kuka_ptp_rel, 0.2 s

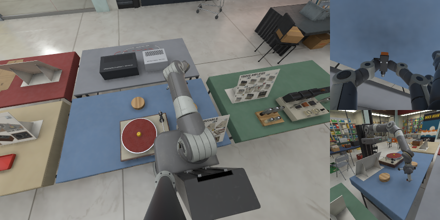R joints -6 85 -38 58 -101 -62 33, 754 -118 70, 9 12 -99, -51 86 6, 12, tips 0 -22 175, 30 105 171, 0 13 178, -30 105 171. Torso joints 978. Base. Head -10 63. Camera 2 145 1027, 45 -8 -89, -17 -98 0

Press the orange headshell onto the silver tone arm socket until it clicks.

PTP_REL {A1 -1.86, A2 -4.18, A3 1.08, A4 6.48, A5 -0.96, A6 1.83, A7 -2.53}
GRIP(0.4)
SET_index({index_x 0.0, index_y -3.8, index_z 1.9})
SET_ring({ring_x 0.0, ring_y -4.8, ring_z 1.9})
SET_torso({t1 3.2})
